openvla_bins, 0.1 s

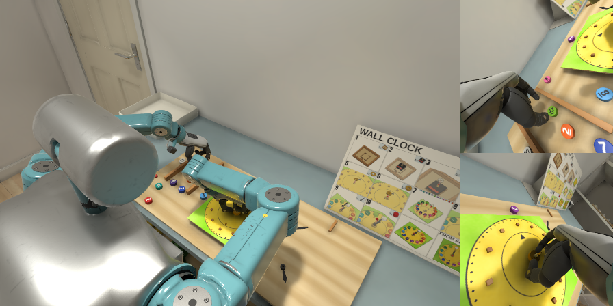R 23 195 970, 5 77 64, 99 6 -15, 9, tips 17 30 107, 18 63 109, 7 45 63. L -112 32 1119, 4 78 63, -90 30 -31, 21, tips 15 -22 124, 15 -72 126, 6 -44 74. Base. Camera 801, -4 -78 -62

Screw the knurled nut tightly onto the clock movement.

128 128 128 127 127 127 0 127 125 130 128 131 130 128 128 128 128 128 128 128 128 128 55 128 128 128 128 128 128 128 128 128 128 128 128
